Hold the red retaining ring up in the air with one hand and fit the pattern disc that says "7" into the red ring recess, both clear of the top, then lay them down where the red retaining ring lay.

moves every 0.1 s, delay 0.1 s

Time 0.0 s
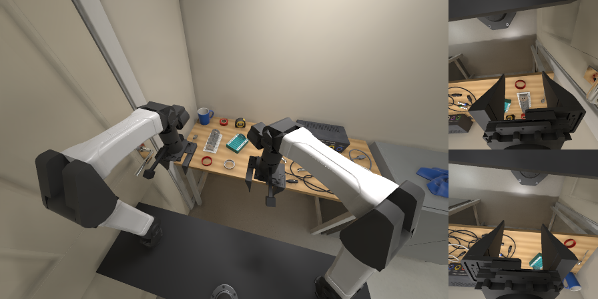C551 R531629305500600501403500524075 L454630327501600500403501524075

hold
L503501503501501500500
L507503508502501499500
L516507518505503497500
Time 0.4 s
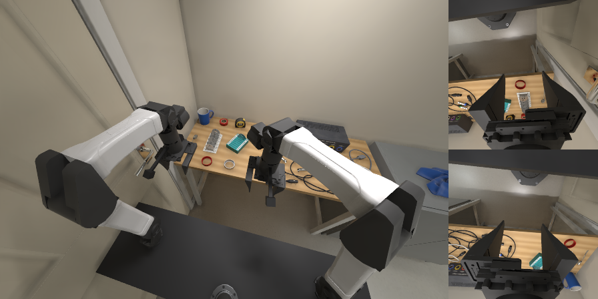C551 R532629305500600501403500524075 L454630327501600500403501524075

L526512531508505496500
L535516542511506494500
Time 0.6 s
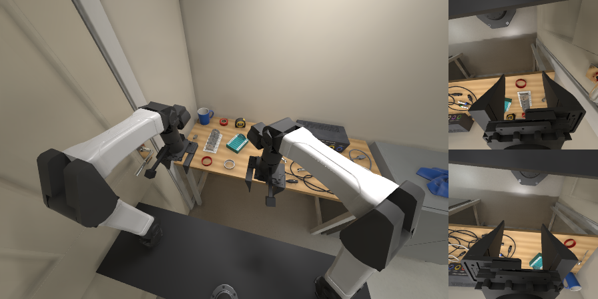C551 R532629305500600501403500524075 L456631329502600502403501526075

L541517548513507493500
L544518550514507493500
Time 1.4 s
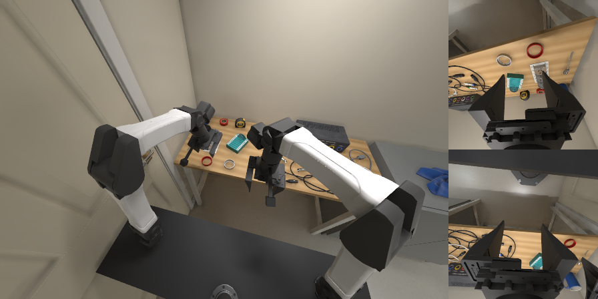C551 R532629305500600501403500524075 L481642360517594528409504542075

L549520553514509492500
L548520552514509492500
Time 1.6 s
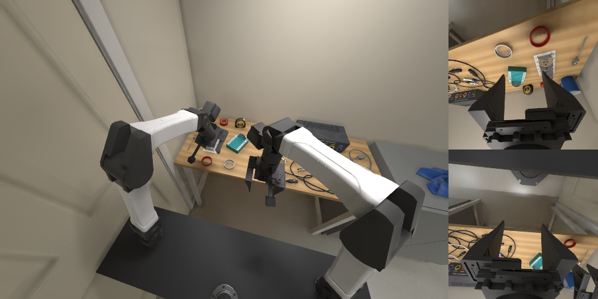C551 R532629305500600501403500524075 L488646368522591535411504546075

L547520551514509493500
L546520551514509493500
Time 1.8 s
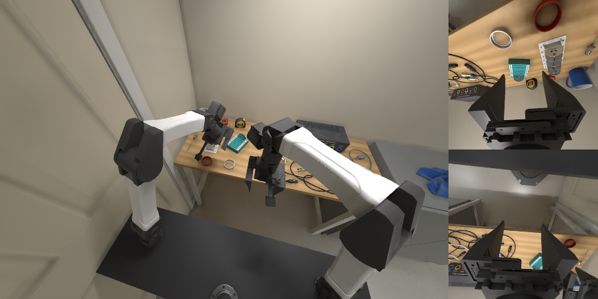C551 R532629305500600501403500524075 L495649377528587541414504550075

L547521552514509493500
L546522550513509493500
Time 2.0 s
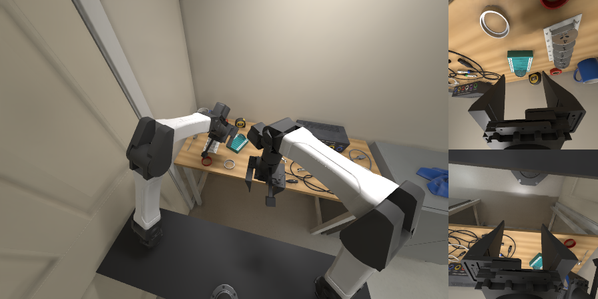C551 R532629305500600501403500524075 L502652385533583546416503554075

L543522545512508494500
L538523538509506495500
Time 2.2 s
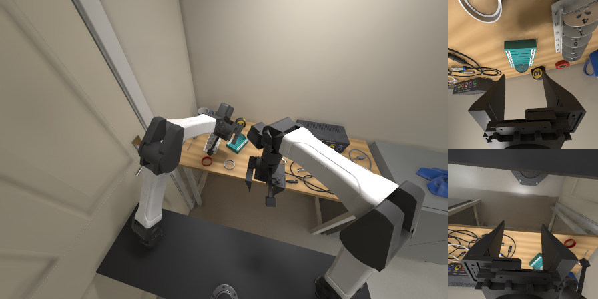C551 R532629305500600501403500524075 L510655393538577550419502558075

L532524531506504497500
L525522523
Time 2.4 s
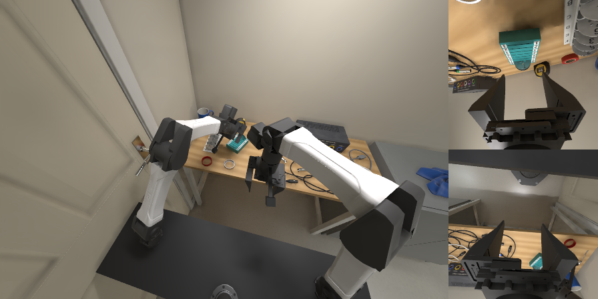C551 R532629305500600501403500524075 L516659400542573553421501561075

L518518516
L512512510
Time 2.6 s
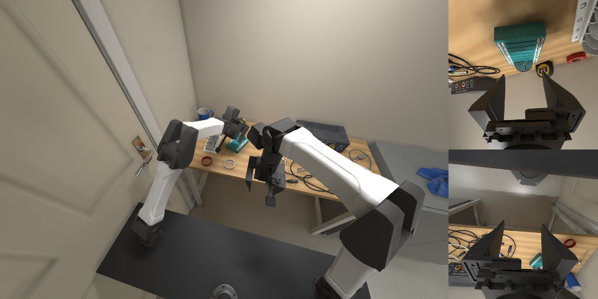C551 R532629305500600501403500524075 L519662404543572554421500562075

hold
hold
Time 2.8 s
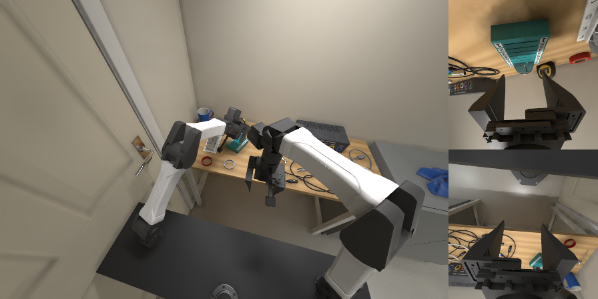C551 R532629305500600501403500524075 L521664406543572554422500562075

hold
hold
L507505506
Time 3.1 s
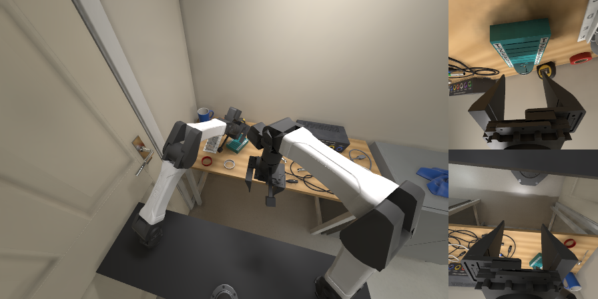C551 R532629305500600501403500524075 L521665406543572554422500562075

L511508512499501499500
L515513518498501499500
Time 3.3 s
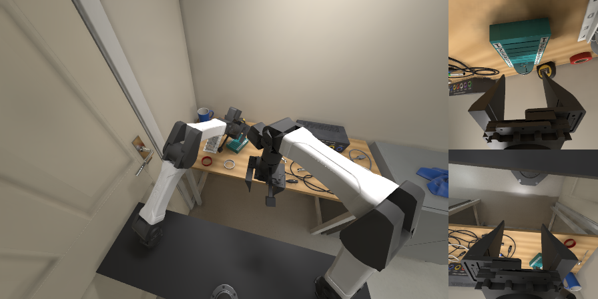C551 R532629305500600501403500524075 L522665407544571555422500562075

L517518520497501500500
L515520516497501500500
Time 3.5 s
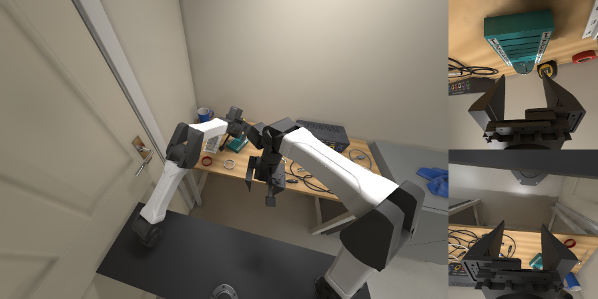C551 R532629305500600501403500524075 L524666410544572554422501562075

L511520511
L507518506
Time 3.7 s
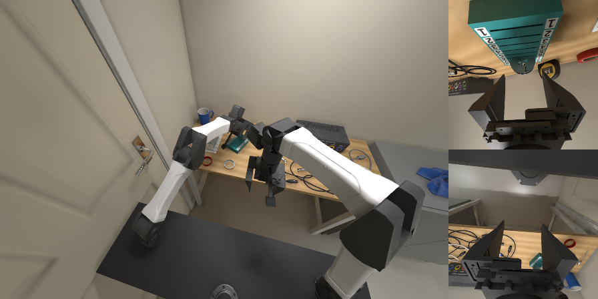C551 R532629305500600501403500524075 L526669413544573553422502563075

L505515504
L504511502
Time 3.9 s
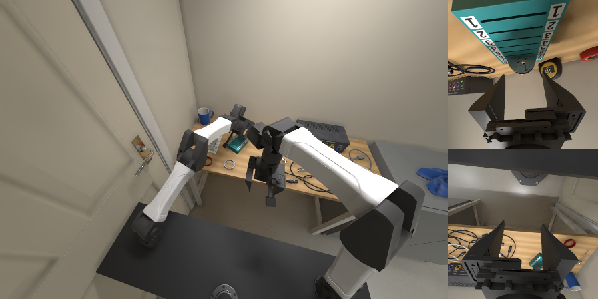C551 R532629305500600501403500524075 L528672415544573552422502563075

hold
hold
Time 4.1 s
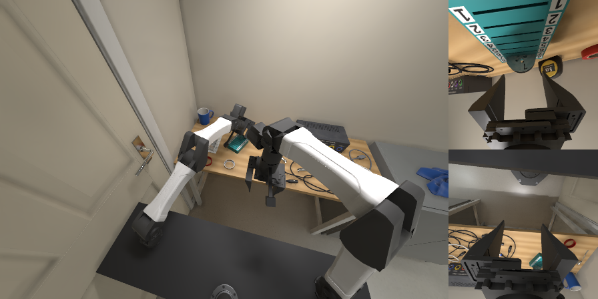C551 R532629305500600501403500524075 L528674415544573552422502563075

L503503500500500499500
hold
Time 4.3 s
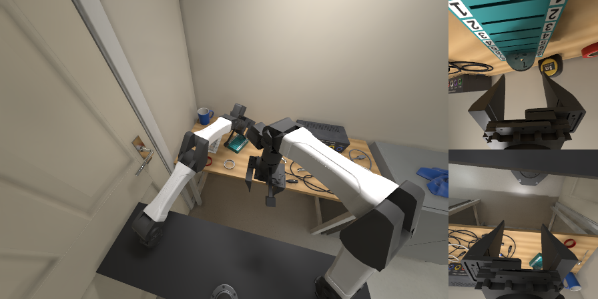C551 R532629305500600501403500524075 L527676414543575551422502563075

hold
L504485505503500497500
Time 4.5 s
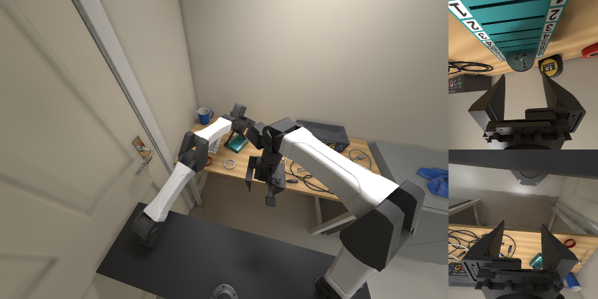C551 R532629305500600501403500524075 L527678414542576550422502563075

L504476507504500496500
L506475508505500495500
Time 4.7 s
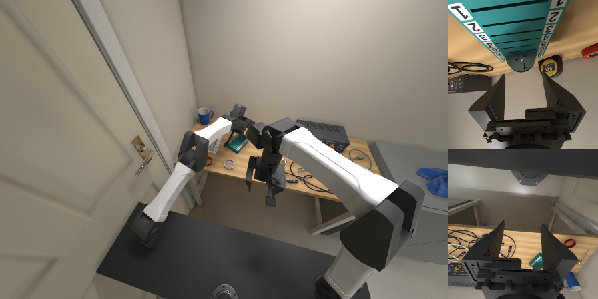C551 R532629305500600501403500524075 L526677414542576550422503562075

L505482506505500496500
L502492501503500497500
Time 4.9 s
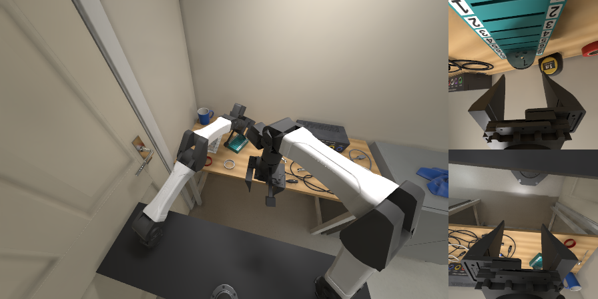C551 R532629305500600501403500524075 L528672416545572553422502563075

L498502497
L499500497501500498500
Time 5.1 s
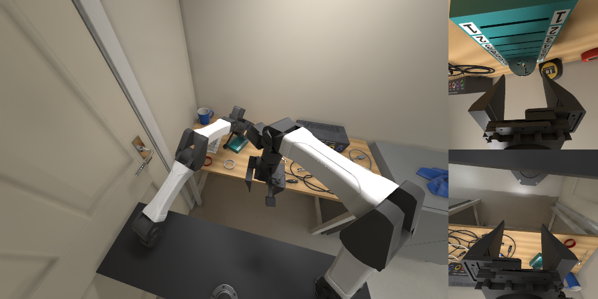C551 R532629305500600501403500524075 L528672416545571554422502563075

L500494500503500496500
L502490500505500496500
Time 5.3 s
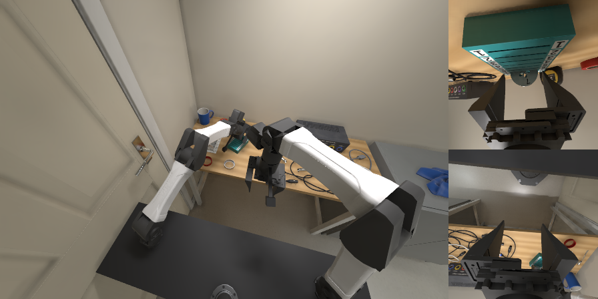C551 R532629305500600501403500524075 L527674415545571554422502562075

L501493500504500496500
L499498499502500497500
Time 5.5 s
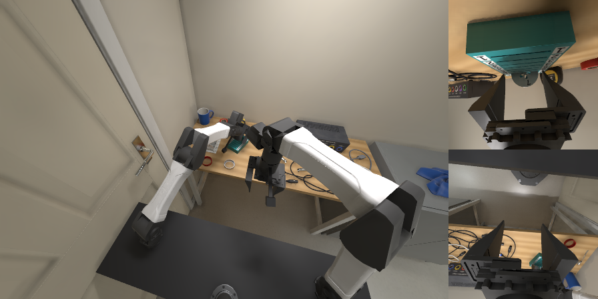C551 R532629305500600501403500524075 L528672416547567557422502563075

L499502497500500498500
L497506495498500499500
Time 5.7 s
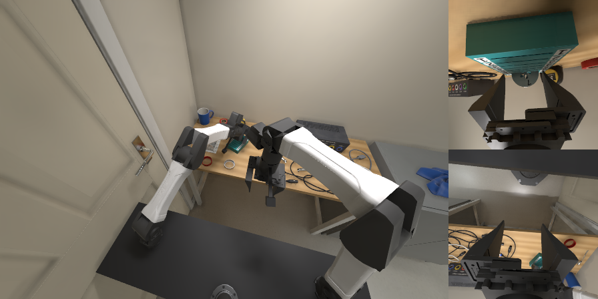C551 R532629305500600501403500524075 L529670417549564559422502563075

hold
hold
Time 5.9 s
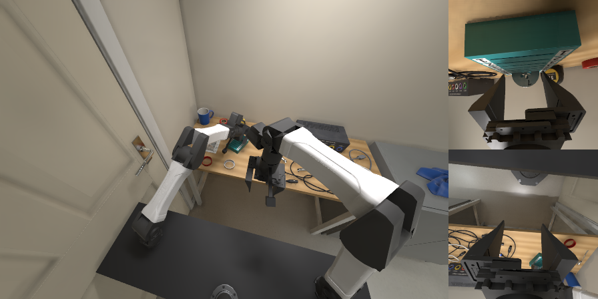C551 R532629305500600501403500524075 L529669417551562560422503563075

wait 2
L498501501499500500500
L500492507501500499500
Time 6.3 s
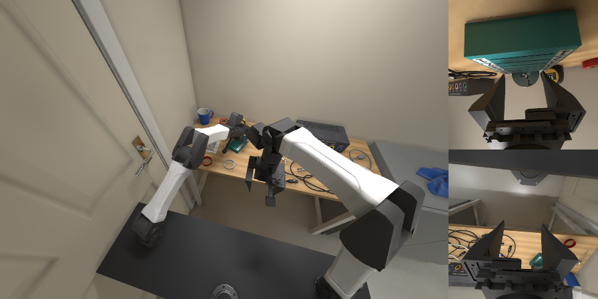C551 R532629305500600501403500524075 L528672416550564558422503563075

L501489511502500498500
L499495509
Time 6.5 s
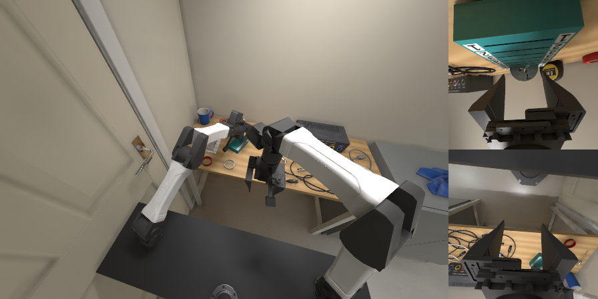C551 R532629305500600501403500524075 L529670417550563560422503563075

L497505504
hold
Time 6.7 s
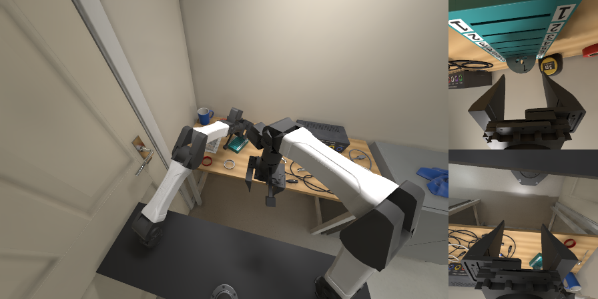C551 R532629305500600501403500524075 L529667419551561561422503563075

hold
hold
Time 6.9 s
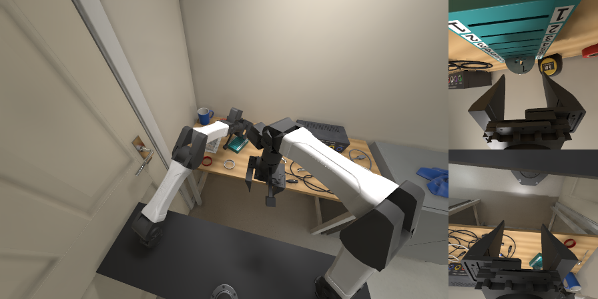C551 R532629305500600501403500524075 L529667419551561561422503563075

hold
L496516495497501503500
L495523491495501504500
L493529488494500505500
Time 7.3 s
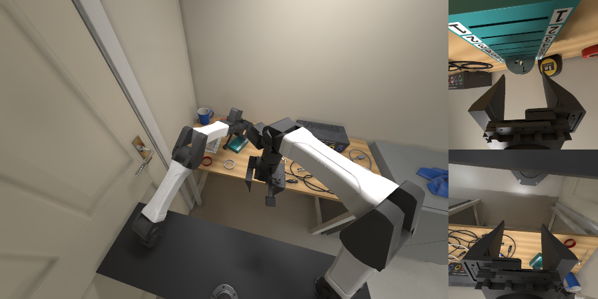C551 R532629305500600501403500524075 L529668419551562560422502563075

L492531487493500505500
L492531487
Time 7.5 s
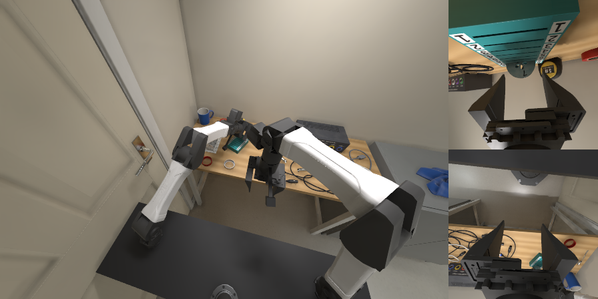C551 R532629305500600501403500524075 L528670417550563559422502563075

L494528488494500504500
L495524491495500504500
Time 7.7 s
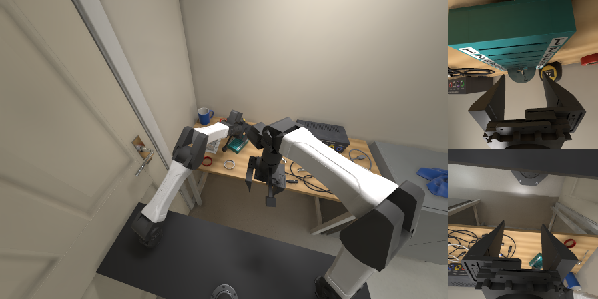C551 R532629305500600501403500524075 L528673416549565558422503563075

hold
L496515494
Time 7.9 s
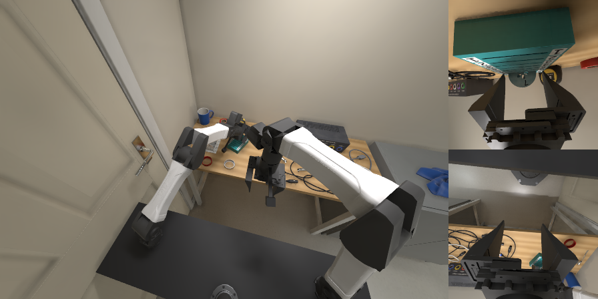C551 R532629305500600501403500524075 L527674416549566557422503563075

hold
hold
L497516493497500503475
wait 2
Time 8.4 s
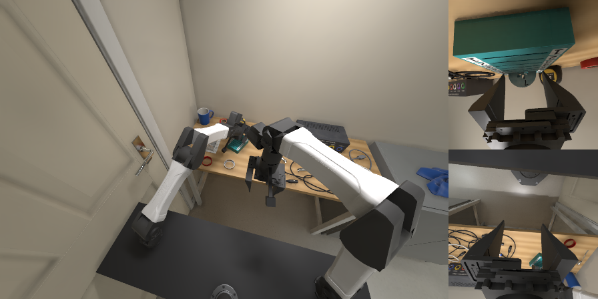C551 R532629305500600501403500524075 L528674416549566557422503563068

hold
hold
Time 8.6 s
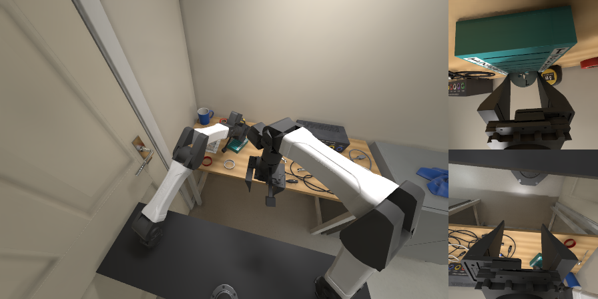C551 R532629305500600501403500524075 L528674416549566558422503563054

L496516494497500503495
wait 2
R499500502502499501461 L497512495497500502500
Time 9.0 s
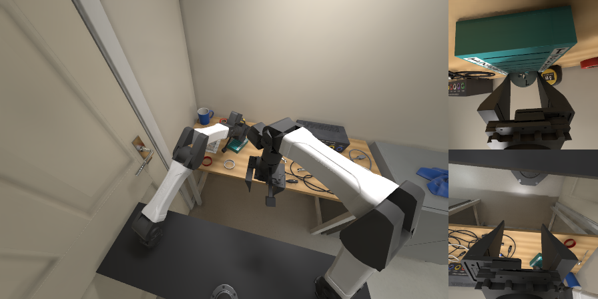C551 R532629305500600501403500524075 L528674416549566558422503563054

R499501506505498503500 L497507496498500502500
R498502511510497505500 L499498497499500501500
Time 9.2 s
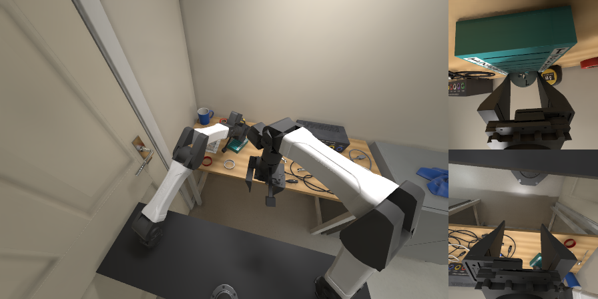C551 R531629305500600501403500524062 L527674416549566558422503563054

R496502515515496507500 L498489500500500500500
R496501518518495509500 L500479500
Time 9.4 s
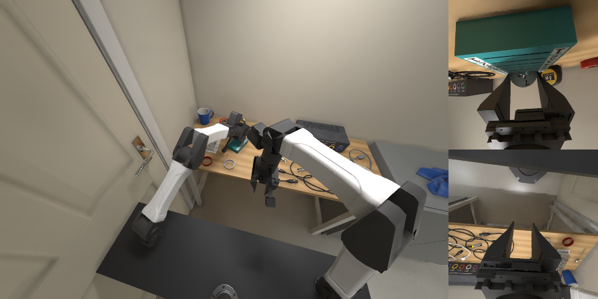C551 R531630307498600505403497522036 L527673416549566558422503563054

R496500520520495510500 L502469499501500500500
R497501522521494510500 L501459501501500499500
